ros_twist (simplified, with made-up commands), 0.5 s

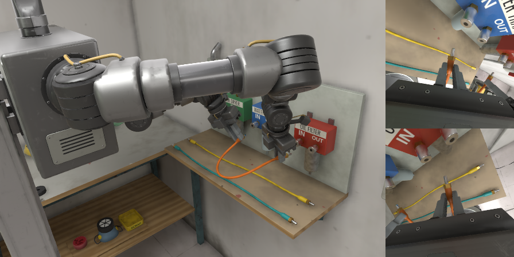R 629 -236 163, 32 18 -93, -18 -95 -24, 14. L 619 -46 162, 38 -31 -87, 26 -86 43, 14. Camera -71 -828 720, 48 76 -44, 82 -56 -7

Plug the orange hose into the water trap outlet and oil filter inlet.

right_twist: {linear: {x: 0.045, y: 0.011, z: 0.025}, angular: {x: 0.05, y: -0.02, z: 0.40}}
right_gripper: {position: 0.000}
left_twist: {linear: {x: 0.048, y: -0.066, z: 0.025}, angular: {x: -0.09, y: -0.03, z: -0.43}}
left_gripper: {position: 0.000}
